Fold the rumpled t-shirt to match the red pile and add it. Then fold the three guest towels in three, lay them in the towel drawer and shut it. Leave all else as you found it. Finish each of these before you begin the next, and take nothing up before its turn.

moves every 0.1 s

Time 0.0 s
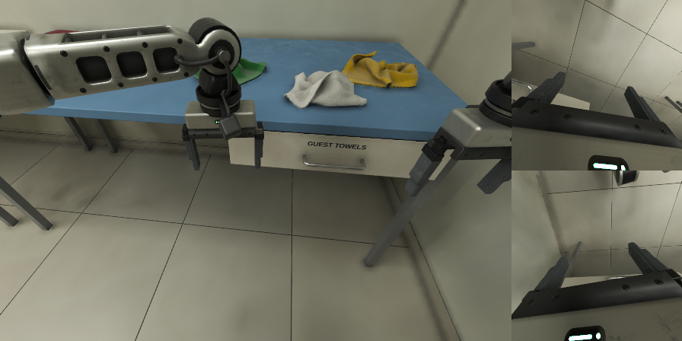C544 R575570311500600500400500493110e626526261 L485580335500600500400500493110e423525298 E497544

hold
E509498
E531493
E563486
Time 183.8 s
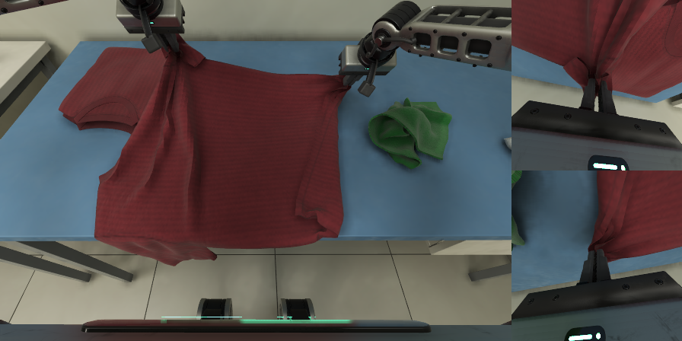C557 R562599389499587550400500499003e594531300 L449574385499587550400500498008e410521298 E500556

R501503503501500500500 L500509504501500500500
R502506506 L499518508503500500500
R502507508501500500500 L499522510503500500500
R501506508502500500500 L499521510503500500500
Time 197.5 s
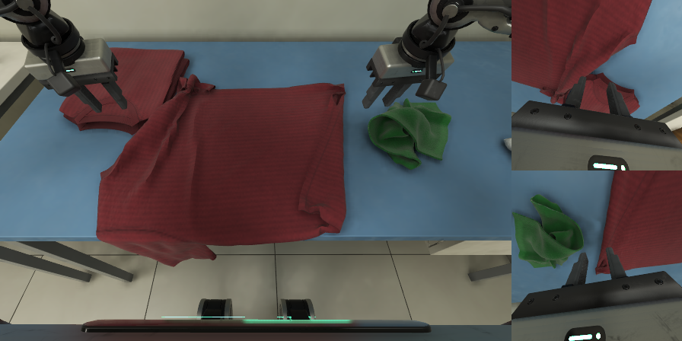C557 R563582346498598522401501485034e613519283 L425580338498599516402502478039e384521273 E500556

R498484457489497499500 L479483451487496499505
R498484457489497499500 L479483451487495499500
R498488467492497500500 L484487462489496499500
R499494485 L493494482
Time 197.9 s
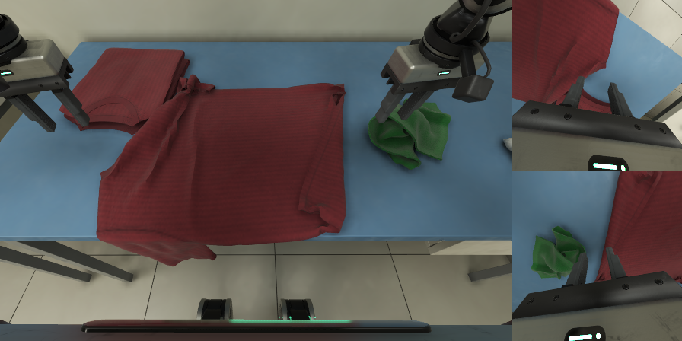C557 R563576331498599510402500481034e617517278 L418574321500600502404500473044e377521261 E500556

R500499497498500500500
hold
hold
B496500500
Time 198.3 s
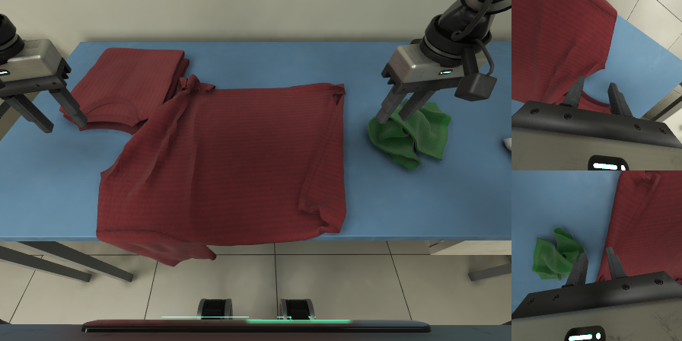C557 R563576330498600509402500481034e617517277 L418574320500600500404500473044e377521260 E500556

B484500500
B468500500
B456500500
B452500500
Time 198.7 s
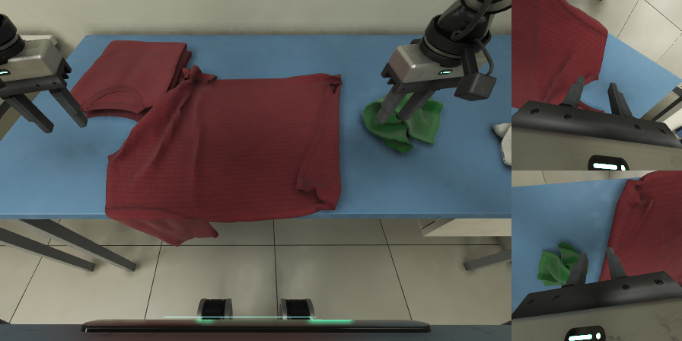C557 R563576330498600508402500481034e617517278 L418574320500600500404500473044e377521260 E500556

B457500500
B469500500
B486500500
hold
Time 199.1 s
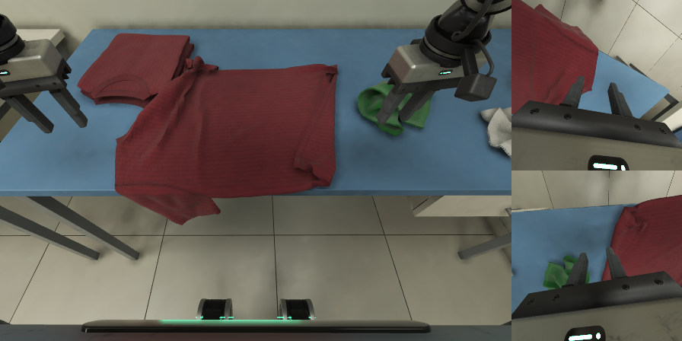C556 R563576330498600509402500481034e617517278 L418573320500600500404500473044e377521261 E500556

hold
hold
hold
hold
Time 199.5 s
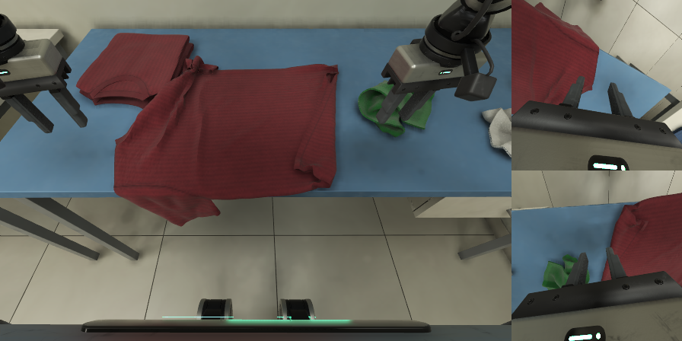C557 R563576330498600509402500481034e617517277 L418574320500600500404500473044e377521260 E500556

hold
E500496
E500485
E500475
E500475
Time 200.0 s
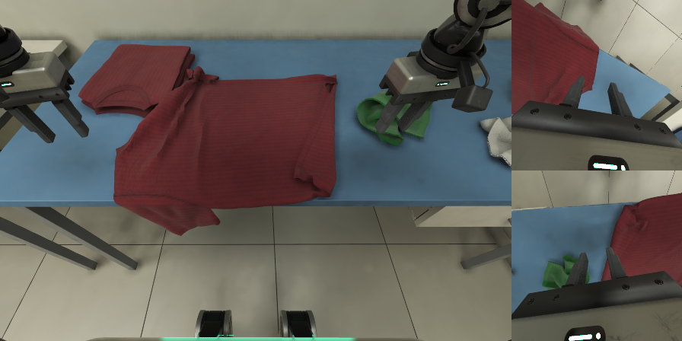C554 R563577329498600509402500481034e617518277 L418575319500600500404500473044e377522259 E500553

hold
hold
hold
hold
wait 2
